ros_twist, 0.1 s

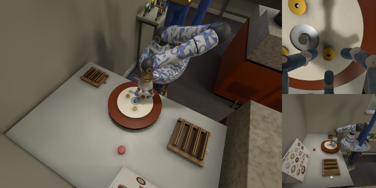R 361 45 110, 0 0 -100, -84 55 0, 46, tips 0 -31 147, 27 16 147, -27 16 147. Base. Camera 819 199 810, -53 -20 -82, -46 88 8

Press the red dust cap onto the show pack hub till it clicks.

twist: {linear: {x: 0.015, y: -0.002, z: -0.001}, angular: {x: 0.00, y: 0.00, z: 0.39}}
gripper: {position: 0.038}
thumb: {thumb_x: 0.000, thumb_y: 0.020, thumb_z: -0.005}
index: {index_x: -0.031, index_y: -0.020, index_z: -0.010}
middle: {middle_x: 0.031, middle_y: -0.015, middle_z: -0.010}
cmd_vel: {linear: {x: 0.000, y: 0.000}, angular: {z: 0.00}}
